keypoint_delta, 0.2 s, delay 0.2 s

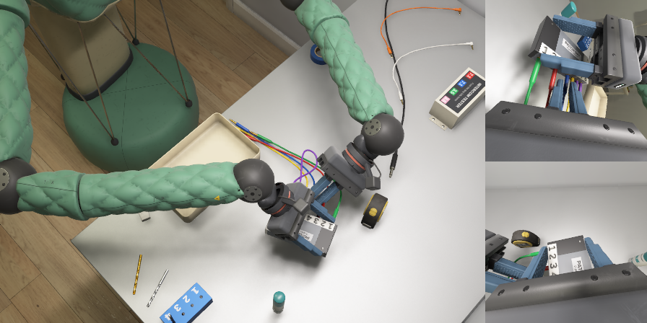R 137 1181 429, 70 64 -31, -41 -1 -91, 70. L 122 1186 509, -68 55 -48, -72 -61 32, 13. Camera 1289, -2 89 46, 100 3 0

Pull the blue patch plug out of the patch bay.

R500499500495501491503501509 L500500500510508497491492505
